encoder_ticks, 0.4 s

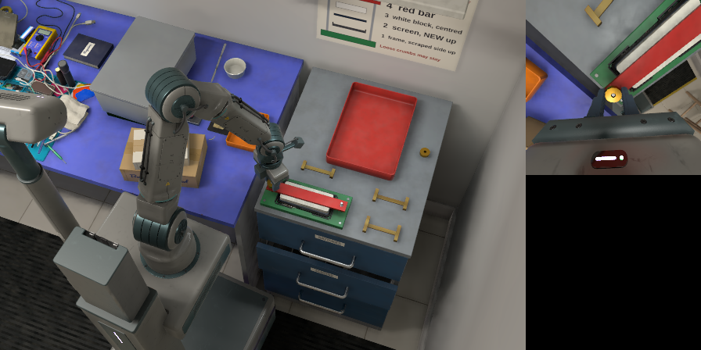R joints -4 20 -36 135 23 31 162, 368 -163 61, 1 -1 -100, -52 -85 0, 29. Torso joints 427. Base. Camera -461 -603 1689, 44 25 -86, 43 -90 -4
2000,2275,1640,3579,2309,2396,3889,29,427,0,0,2048

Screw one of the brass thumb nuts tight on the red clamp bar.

1999,2276,1638,3577,2310,2400,3894,42,427,0,0,2048
